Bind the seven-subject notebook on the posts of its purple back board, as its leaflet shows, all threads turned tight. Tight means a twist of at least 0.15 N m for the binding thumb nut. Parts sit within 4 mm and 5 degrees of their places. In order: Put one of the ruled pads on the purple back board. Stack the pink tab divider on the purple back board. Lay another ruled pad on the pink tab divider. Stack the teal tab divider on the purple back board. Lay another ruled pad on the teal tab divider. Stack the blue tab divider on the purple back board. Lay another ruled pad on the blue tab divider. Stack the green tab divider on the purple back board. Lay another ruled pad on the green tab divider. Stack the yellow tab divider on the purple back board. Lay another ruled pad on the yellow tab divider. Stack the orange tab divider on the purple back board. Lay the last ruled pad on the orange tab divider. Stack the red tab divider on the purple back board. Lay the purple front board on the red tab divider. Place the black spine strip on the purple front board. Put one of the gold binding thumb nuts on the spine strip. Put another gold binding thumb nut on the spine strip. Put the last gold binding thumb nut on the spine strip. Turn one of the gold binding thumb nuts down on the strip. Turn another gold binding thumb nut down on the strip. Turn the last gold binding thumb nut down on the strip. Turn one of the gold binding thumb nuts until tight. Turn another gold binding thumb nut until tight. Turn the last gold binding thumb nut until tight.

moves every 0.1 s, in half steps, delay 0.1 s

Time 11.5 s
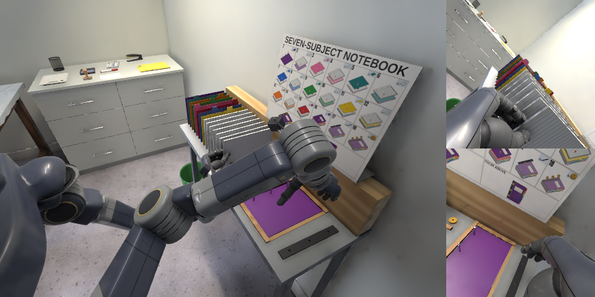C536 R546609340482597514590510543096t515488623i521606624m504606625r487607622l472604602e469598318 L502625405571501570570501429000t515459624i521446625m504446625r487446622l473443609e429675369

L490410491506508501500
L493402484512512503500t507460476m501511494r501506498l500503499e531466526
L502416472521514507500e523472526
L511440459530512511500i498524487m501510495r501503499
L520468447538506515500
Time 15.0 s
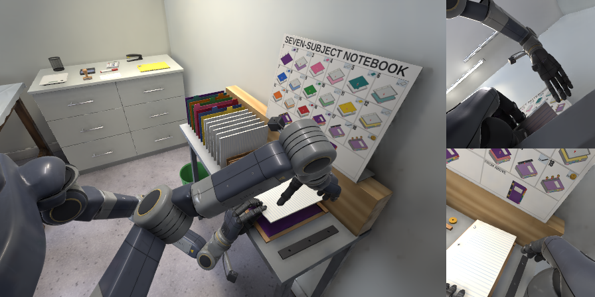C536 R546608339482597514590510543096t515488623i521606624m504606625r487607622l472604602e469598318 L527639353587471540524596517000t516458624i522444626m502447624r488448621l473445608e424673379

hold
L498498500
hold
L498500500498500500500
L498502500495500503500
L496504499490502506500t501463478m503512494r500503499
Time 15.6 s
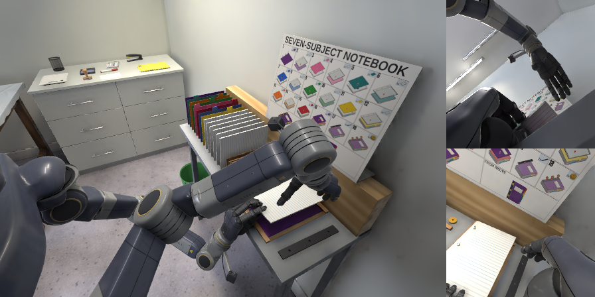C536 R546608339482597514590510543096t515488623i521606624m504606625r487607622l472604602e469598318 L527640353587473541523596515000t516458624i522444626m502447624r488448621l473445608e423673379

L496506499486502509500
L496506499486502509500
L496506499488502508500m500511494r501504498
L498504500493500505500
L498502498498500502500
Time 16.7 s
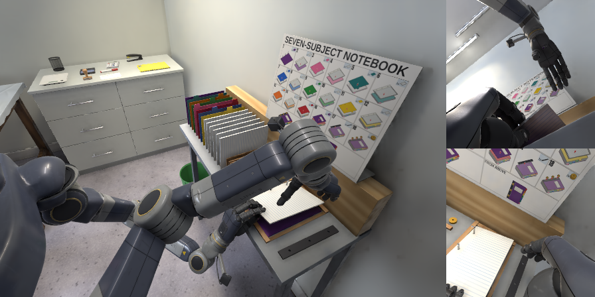C536 R546608340482597514590510543096t515488623i521606624m504606625r487607622l472604602e469598318 L527643353590490541512599497000t515458624i520444626m503446625r487448622l473445609e419676376

L500510500472506516500t496484493i499512495m501504498r501502499l500501500
L500510500472504514500t497485494i498511496m500503499
L500508500477504511500t497485494i498510496r501502499
L500508498484504509500t498486495i499509497m500503499
L500506498490502506500t498487495i499508497
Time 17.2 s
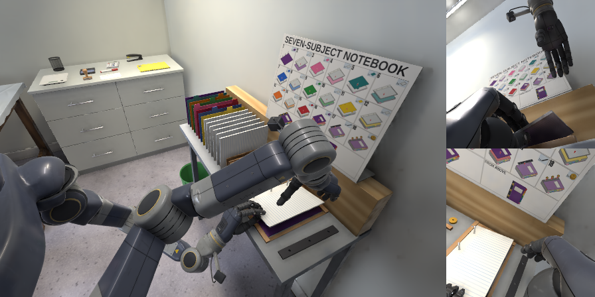C536 R546608339482597514590510543096t515488623i521606624m504606625r487607622l472604602e469598318 L527646354592513536498595470000t514460625i521447625m504446625r487446622l473445609e416680372

L500506498
Li499507497m500503499
Lr500502499
L498506498t499490497i500505498m500502499
L486504491t500497499i500502499m500501499r500501500
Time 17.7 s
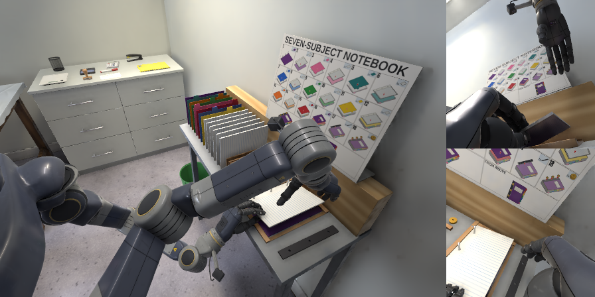C536 R546608339482597514590510543096t515488623i521606624m504606625r487607622l472604602e469598318 L527646354592516535496595468000t514461625i520447625m504446625r487445622l473445609e416680371

L468500487t500501500i500499500m500499500r500499500l500499500e478508497
L451486497498498498500t500502500i500498500m500498500r500498500l500497500e464512496
L440472513495498495500t500503500i500497500m500497500r500497499l500496500
L437466541490496491500t500504499i500496500m500496500r500495500l500495500
L438470566482494488500m500498500r500497500l500496500
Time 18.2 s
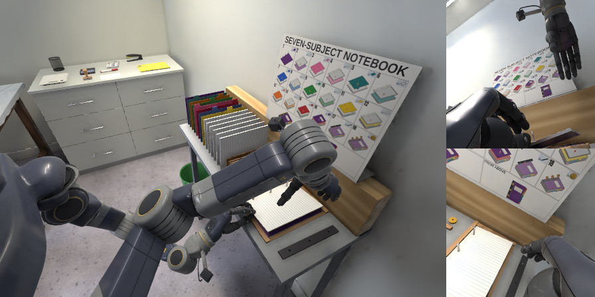C536 R546608339482597514590510543096t515488623i521606624m504606625r487607622l472604602e469598318 L518643354592516536497594466004t514463625i520444625m504443625r487443622l473443609e408683369

L441480587477492483500t501502499e433510489
L443486604474490480500t501500500e440502503
L446488613470490479500
L447490615470490481500
L446490613471490481500
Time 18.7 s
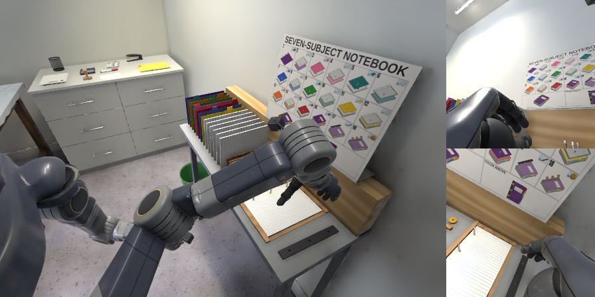C536 R546608340482597514590510543096t515488623i521606624m504606625r487607622l472604602e469598318 L501638378591509539515583446009t515466624i520442625m504441625r487440622l473439609e390685368

L446490611470490479500
L446490611470490479500
L446488613470488481500
L446488611470488481500
L446488609471490481500
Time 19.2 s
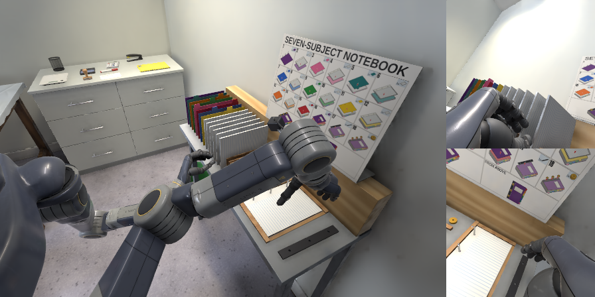C536 R546608340482597514590510543096t515488623i521606624m504606625r487607622l472604602e469598318 L484634414588503547537556426009t515466624i520442625m504441625r487440622l473439609e379682370

L446490611471490481500e493492515
L446490611470490481500e493486529
L446488611470490481500e495480538
L448488609471488481500e496474546
L453488606471490481500e494468552
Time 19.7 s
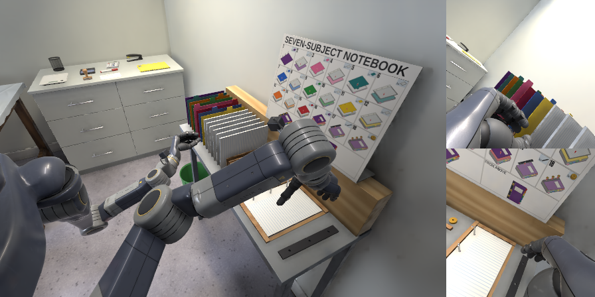C536 R546608340482597514590510543096t515488623i521606624m504606625r487607622l472604602e469598318 L470632442585500553551528419009t515466624i520442625m504441625r487440622l473439609e376679375

L459490599473490484500e496466552
L473492582478492487500e502468546
L490492561486494491500e510472539
L509494541493496496500e517478535
L521496523496498499500e522484528
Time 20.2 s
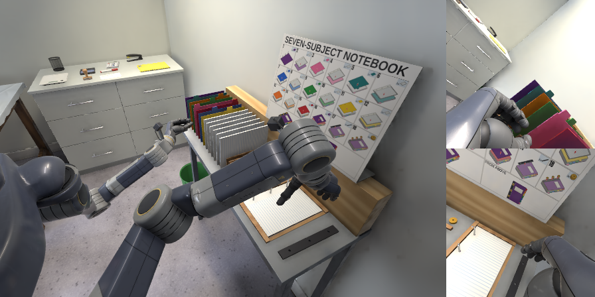C536 R546608340482597514590510543096t515488623i521606624m504606625r487607622l472604602e469598318 L461630467581500559559502420009t515466624i520442625m504441625r487440622l473439609e376671388

L526498514e522488521
L523498509e519490517
L517498506e514492511
L510498502e510494509
L504498499
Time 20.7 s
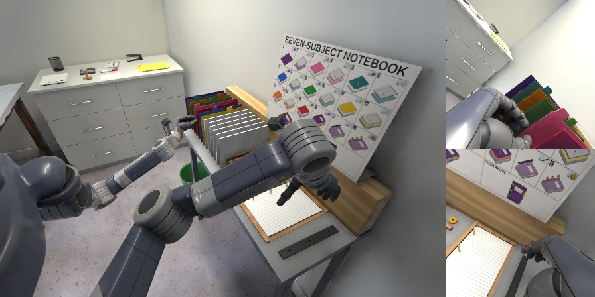C536 R546608340482597514590510543096t515488623i521606624m504606625r487607622l472604602e469598318 L467630473580500560560500420009t515466624i520442625m504441625r487440622l473439609e381667393

L500498498
hold
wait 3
L501498496
hold
hold
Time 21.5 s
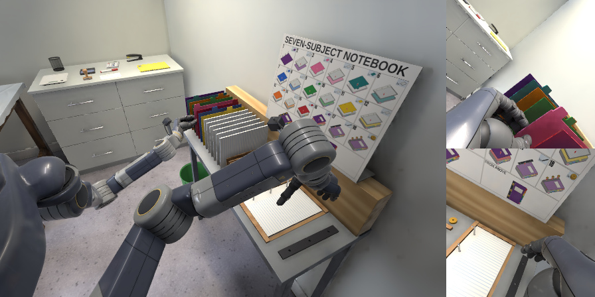C536 R546608340482597514590510543096t515488623i521606624m504606625r487607622l472604602e469598318 L468630473580500560560500420009t515466624i520442625m504441625r487440622l473439609e381667394

hold
Lt500495500i501504500m500505500r500507499l500505500
hold
L498496498t500495500i500505500m500505500l500505500
Lt500495500i500505500m500505500r500504500l500505500
L497490497t501493498i499503499m500501499r501501500l500505500
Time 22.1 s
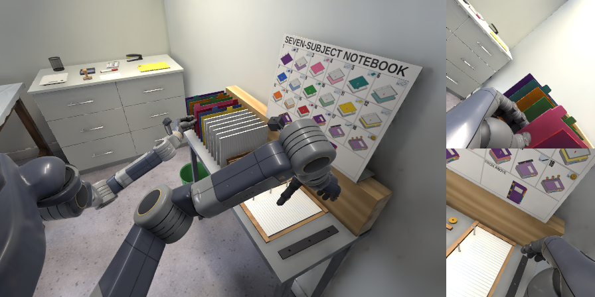C536 R546608340482597514590510543096t515488623i521606624m504606625r487607622l472604602e469598318 L468629473580500560560500420000t515461625i521446625m504446625r487446622l473444609e381667394

L497476497t503478490i499510495m500505497r501503499
L495452495t505464479i498517490m501508494r501506497
L493426494t506461476i499520489m501510494l500502499e502462535
L491404494502502498500m501511495e500444547
L493386494504504501500t505464478r501506497e503432550
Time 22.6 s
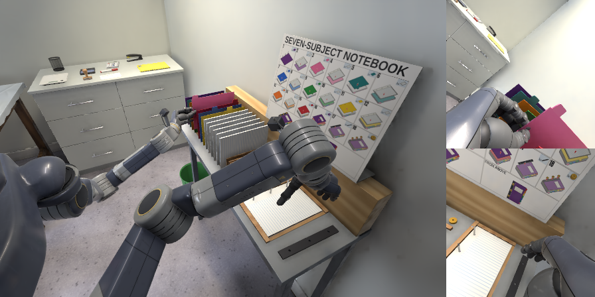C536 R546608340482597514590510543096t515488623i521606624m504606625r487607622l472604602e469598318 L466614472580500560560501420000t515457623i521446625m505447624r487449621l473449609e381659401

L495378495507504504500i498522489m500511495e507426549
L497380493509504504500i499523488r501502499e506424545
L502396482513504505500e509438533
L510418465521502507500e508456520
L521448445530500511500e506480510
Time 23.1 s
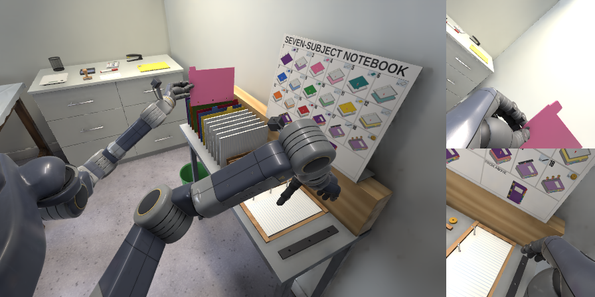C536 R546608340482597514590510543096t515488623i521606624m504606625r487607622l472604602e469598318 L467587469582498557556511418000t516457623i521446625m505448624r488450620l473450608e382643410

L531478425540500515500e509508498
L538500412545498517500e508524492
L543514403549498517500e511528488
L545518400551498518500e511528488
L545520400551498518500e510522492
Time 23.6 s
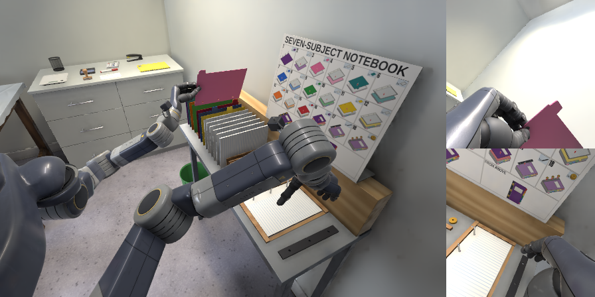C536 R546608340482597514590510543096t515488623i521606624m504606625r487607622l472604602e469598318 L477584447582490556552551432000t516457623i521446625m505448624r488450620l473450608e384644410

L545520400551498518500e513514495
L545520400551498518500e516506500
L545520400551496520500e518496504
L545520400551496520500e521488507
L545520402549498519500e523484509
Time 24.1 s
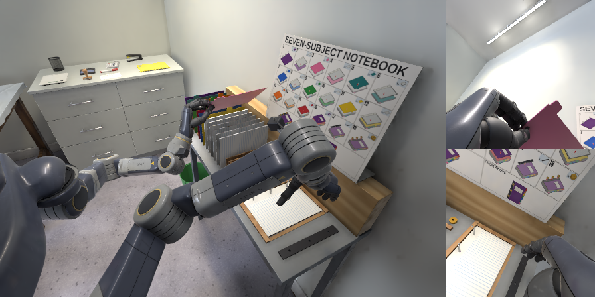C536 R546608340482597514590510543096t515488623i521606624m504606625r487607622l472604602e469598318 L492590417584479550539588471000t516457623i521446625m505448624r488450620l473450608e389646410

L545522402549498517500e528480511
L545526402544498516500e537482508
L545534403536498514500e547492502
L546546406526500510500e557508494
L546556408517500506500e566522482
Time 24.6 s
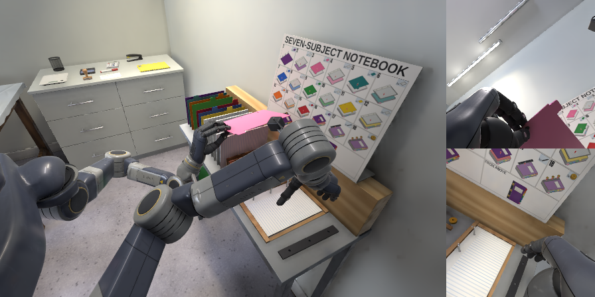C536 R546608340482597514590510543096t515488623i521606624m504606625r487607622l472604602e469598318 L504598393586475544526597505000t516457623i521446625m505448624r488450620l473450608e397643411

L545564410511500505500e570532471
L545568410507500504500e574536464
L545570410e576536456
L544570407504500501500
L540566413506500501500
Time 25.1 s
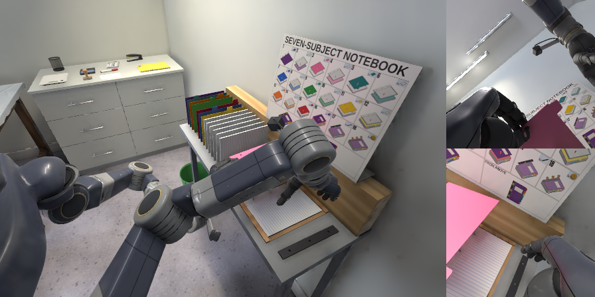C536 R546608340482597514590510543096t515488623i521606624m504606625r487607622l472604602e469598318 L517617368587474542523597512000t516457623i521446625m505448624r488450620l473450608e417652403

L535556426t504465479m500510494r500501500
L527542443502502502500
L519530461502502502500
L509516477502500500500r500503499
hold
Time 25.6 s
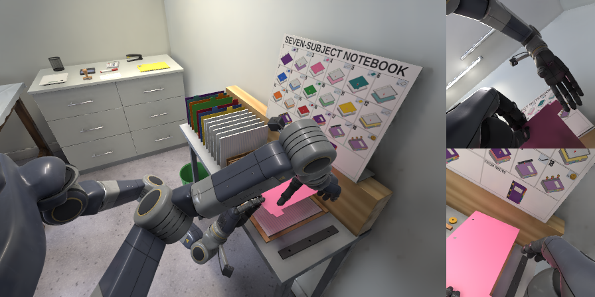C536 R546608339482597514590510543096t515488623i521606624m504606625r487607622l472604602e469598318 L526630352587474541521596515000t516457623i521446625m506448624r488449621l473450608e431659390

hold
hold
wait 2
L500500500
hold
hold
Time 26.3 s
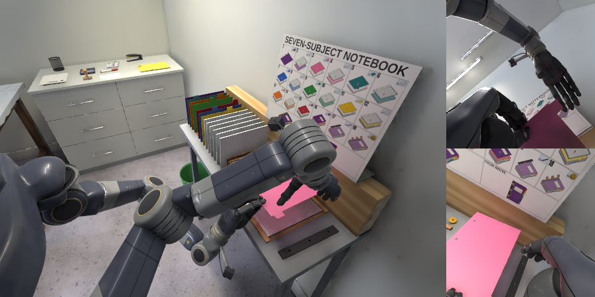C536 R546608340482597514590510543096t515488623i521606624m504606625r487607622l472604602e469598318 L526630352588474541521597515000t516457623i521446625m506448624r488450621l473450608e431659390

hold
L498506500
L498516502500502502500
L499526504502502502500
L499532504502502502500t503466480i498524488m499511494r501503499
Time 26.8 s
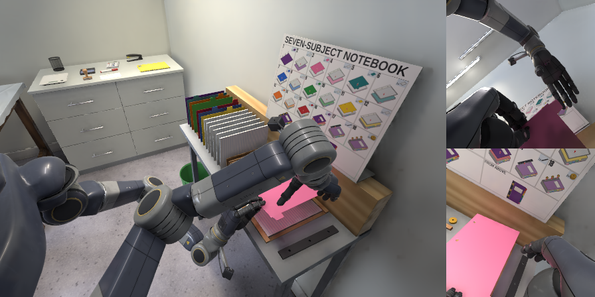C536 R546608339482597514590510543096t515488623i521606624m504606625r487607622l472604602e469598318 L526633352588475540520597515000t516457623i521446625m506448624r488450621l473450608e431659390

L500530502501502504500
L500522500
L498514500500500502500
L498510498497500503500
hold
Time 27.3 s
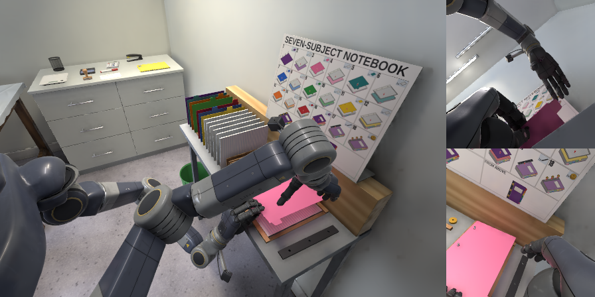C536 R546608339482597514590510543096t515488623i521606624m504606625r487607622l472604602e469598318 L526640353589478539517597514000t516457623i520446625m506448624r488450621l473450608e429661390

hold
L498498500
hold
Lt502469482i499521489m499509495
L498504498495500503500t501476488i499517492m499507496r500501499
L498508498490502506500t500481492i499514494m499505497l500499501
L498510500483502511500t500485494i501513494m500504498r499500500
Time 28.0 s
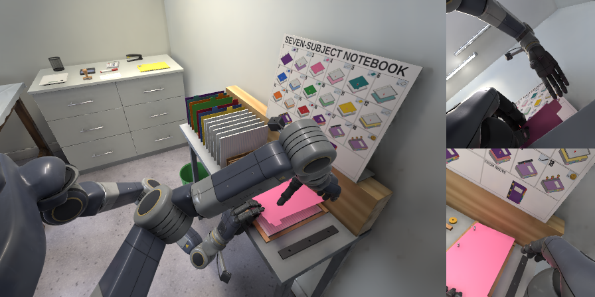C536 R546608340482597514590510543096t515488623i521606624m504606625r487607622l472604602e469598318 L526641353590481540515598511000t515457623i518445625m504448624r488451621l473450608e428662389

L498510500478502514500t500487495i503513495m501503499r499499501
L498508500476504515500t500489496i501510496m501502499
L498510500474504517500t499490496i499508497l500501500e493510496
L500510500474502517500r501502499
L500510500474502515500t499491497
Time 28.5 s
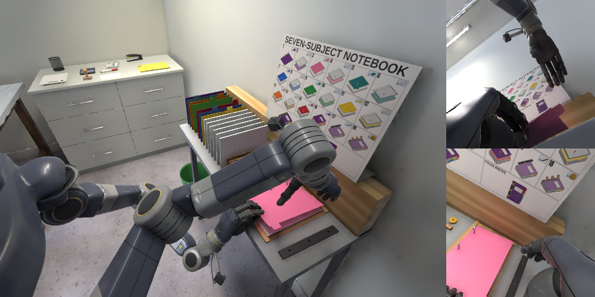C536 R546608339482597514590510543096t515488623i521606624m504606625r487607622l472604602e469598318 L526644353592500539504600491000t515459624i521447625m504447625r487448622l473449609e426665388

L500508500479504512500i500506498
L500506500486502509500r500502499
L500504500493500505500t500491497m500502499
Li499505498
hold
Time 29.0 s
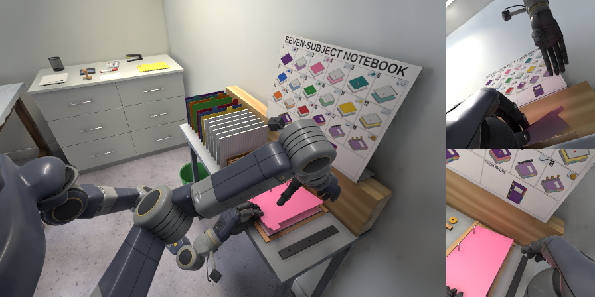C536 R546608339482597514590510543096t515488623i521606624m504606625r487607622l472604602e469598318 L526646353592516536493596474000t515459624i521447625m504447625r487448622l473450609e424668386

Lt500492497
L498502498t500494498i500504499m500502499r500502499
L485502493t500498500i500501500m500501500r500501500
L470498489t500501500i500499500m500499500r500499500l500499500
L456484496497498497500t500502500i500498500m500498500r500498500l500497500
L449468509492496492500t500503499i500497499m500496499r500497500l500496500
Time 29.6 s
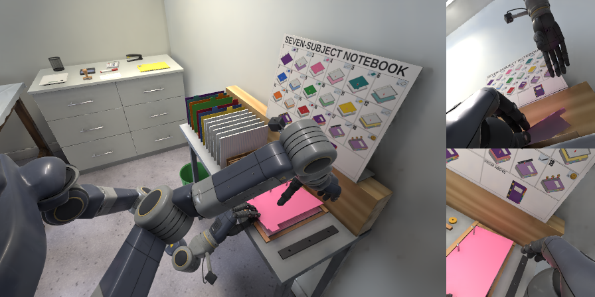C536 R546609340482597514590510543096t515488623i521606624m504606625r487607622l472604602e469598318 L522646352592516536493596474000t515461625i521446625m504446625r487447622l473449609e422669386

L451466528483492486500t500506500i500494500m500494500r500492500l500492500
L453470543476490480500l499491500
L458476556469486474500l499492500e477512495
L463482565462484469500e482514488
L466486568460482468500i500499500m500499500l500498500e486518480
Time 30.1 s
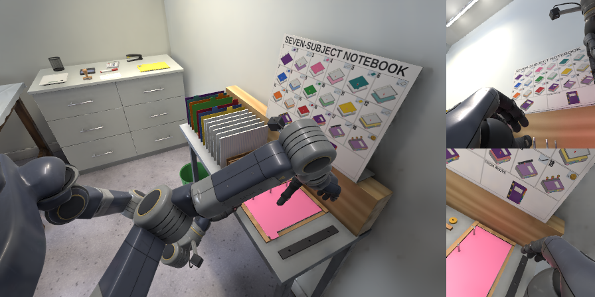C536 R546608340482597514590510543096t515488623i521606624m504606625r487607622l472604602e469598318 L509638363590508542514587453011t515466625i521440625m504440625r487439622l472438609e414672386

L468488569460482468500e490518479
L468486569460482468500e494514480
L466486568460482468500e498512481
L466486568460482468500e504508484
L468486569460482470500e509506488
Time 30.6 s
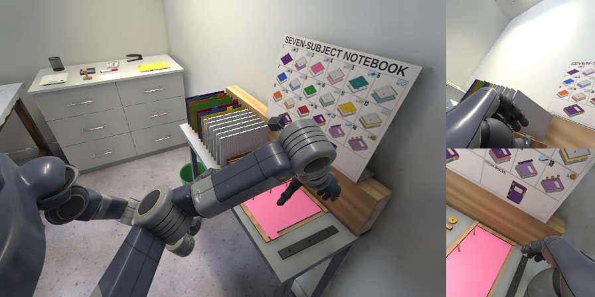C536 R546608340482597514590510543096t515488623i521606624m504606625r487607622l472604602e469598318 L499634383583499555547555430012t515467625i521439625m504439625r487439622l473437609e411676381

L468486567460484470500e512506484
L468484567460484468500e512510476
L474484562465484472500e517506477
L484488554470486477500e522502483
L497492542479490485500e524496493
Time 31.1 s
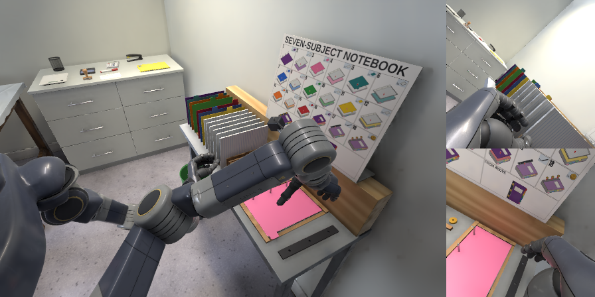C536 R546608340482597514590510543096t515488623i521606624m504606625r487607622l472604602e469598318 L490630404573499569568508427012t515467625i521439625m504439625r487439622l473437609e416679375

L509494531486494491500
L522496521
L527498514
L526498512
L523498509
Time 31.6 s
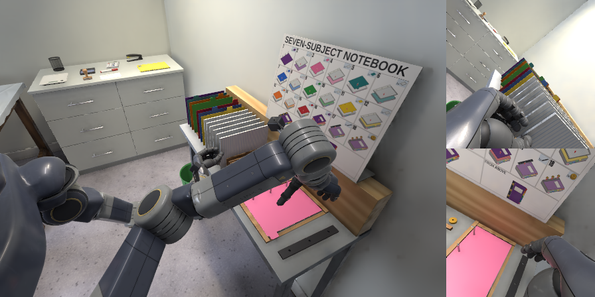C536 R546608340482597514590510543096t515488623i521606624m504606625r487607622l472604602e469598318 L495630410571500571571500429012t515467625i521439625m504439625r487439622l473437609e420676376

L517498506
L510498502
hold
L500498498
hold
Lm500500501
Lt500495500i500503501m500503501r500505500l500504500
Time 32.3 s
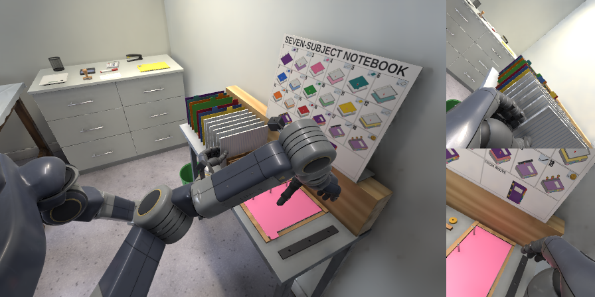C536 R546608340482597514590510543096t515488623i521606624m504606625r487607622l472604602e469598318 L499630412571500570570500429012t515467625i521439625m504439625r487439622l473437609e423675377

Lt500494500i500504500m500505500r500506500l500505500
Li500505500m500506500r501506499l500505500
Lt500495500i500506500m500506500r501507499l500505500
Lt500499500i500505500m500505500r500501499l500501500
Lt500497499m500502499r500501499l500501500
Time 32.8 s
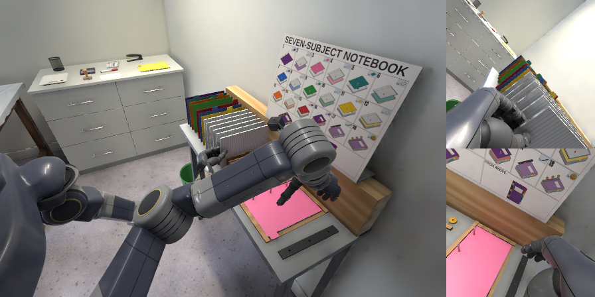C536 R546608340482597514590510543096t515488623i521606624m504606625r487607622l472604602e469598318 L499629412571500571571500429002t515462625i521445626m504445626r487445622l472443610e423675377

L500498498t502481493i499508496m500504497r500503499l500502499
Lt504466483i499515492m501508495r501504498
L498496498t507457474i498521488m501512493r501506497l501503499
L496484499t506459475i498521489r501507497
L494466501t506460476r501506497
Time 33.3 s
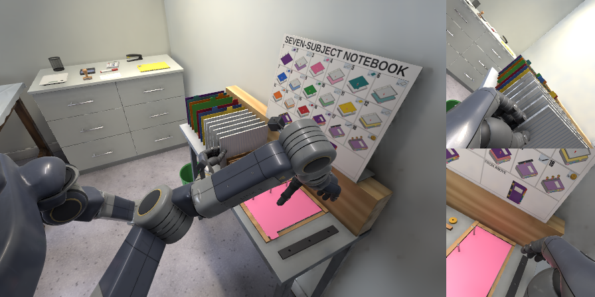C536 R546609340482597514590510543096t515488623i521606624m504606625r487607622l472604602e469598318 L499629412571501570570501429000t515459624i522446625m504446625r487445621l472443609e423675377

L490440498502502498500
L489418493504506499500e529468525
L489406485510510502500r500504498e530460531
L495408476517512506500
L508428465526512510500
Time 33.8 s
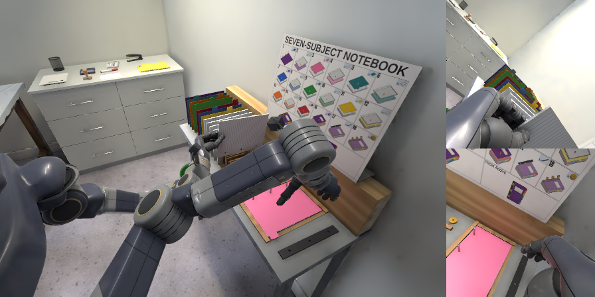C536 R546608340482597514590510543096t515488623i521606624m504606625r487607622l472604602e469598318 L497610410575499566566507425000t515458624i521445625m504446625r488447620l473445609e428668383

L519452453534510514500i498523488r501502500
L526480440542504516500
L532504431547500517500e491500504
L534520430549498517500e487502505
L534530434550498515500e487506505
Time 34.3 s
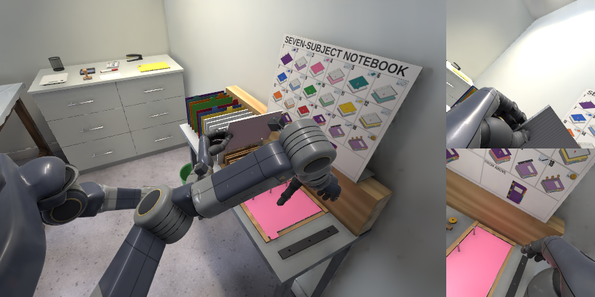C536 R546608339482597514590510543096t515488623i521606624m504606625r487607622l472604602e469598318 L505603393579487559557548434000t515459624i522446625m504447624r488447621l473445609e429665386

L531538437550498515500e486506507
L530540439549498517500
L530542439547496517500
L530542441547496517500
L530542441549498517500
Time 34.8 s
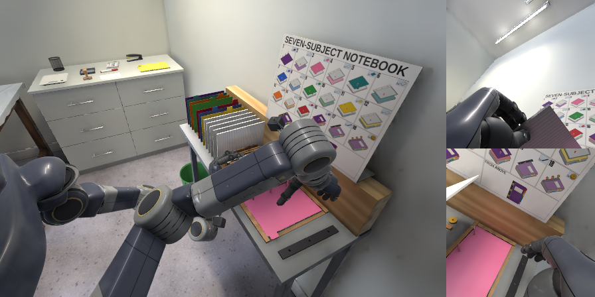C536 R546608340482597514590510543096t515488623i521606624m504606625r487607622l472604602e469598318 L514614378581476554549579463000t515459624i522445625m504447624r488447621l473445609e426666387

L530542441549498517500
L530542439547498517500
L530542439545498517500e514480509
L525540442542498516500
L522534448534498512500
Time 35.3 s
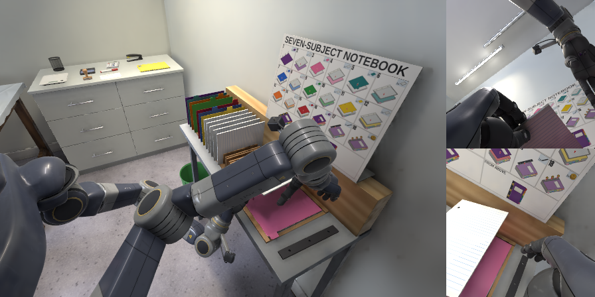C536 R546608339482597514590510543096t515488623i521606624m504606625r487607622l472604602e469598318 L523626361584468544533594504000t516458624i522445625m504447624r488447621l473445609e428663389

L518524459523500507500
L513516472513500505500
L505508487
L499502496502500500500
hold
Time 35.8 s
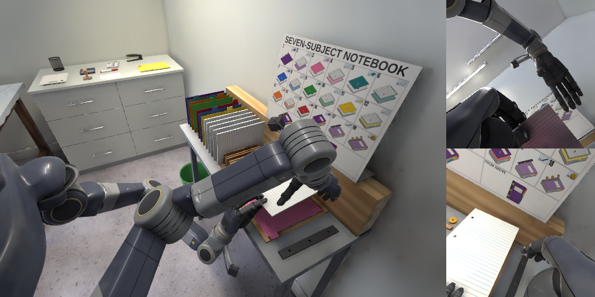C536 R546608340482597514590510543096t515488623i521606624m504606625r487607622l472604602e469598318 L527631353586467539527594519000t516458624i522445625m504447625r488447621l473445609e431661388

hold
L498506500498502500500t505461477i497524487m501510495r500503499l501501500
L498514500495504503500
L497522497493504505500
L497524497493504505500
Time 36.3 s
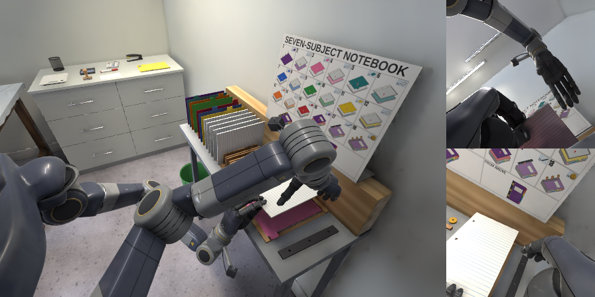C536 R546608340482597514590510543096t515488623i521606624m504606625r487607622l472604602e469598318 L527634354587470539526595516000t516458624i521445625m506446625r488447621l474446609e430662388

L498522498495504503500
L498518500497502503500
L498514500
L498508498498500502500
L498504498
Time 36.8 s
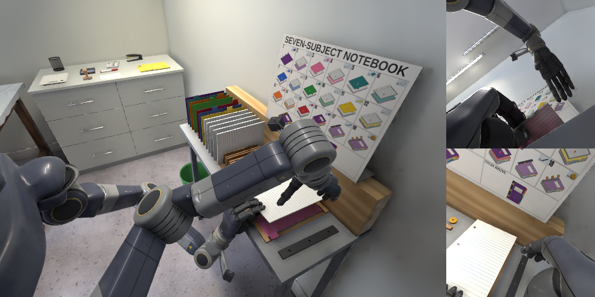C536 R546608340482597514590510543096t515488623i521606624m504606625r487607622l472604602e469598318 L527640353589474538523597511000t516458624i521445625m506446625r488447621l474446609e428664387

Lt504462477i498526487l499500500
hold
hold
L498502498495500503500
L498504500488502508500
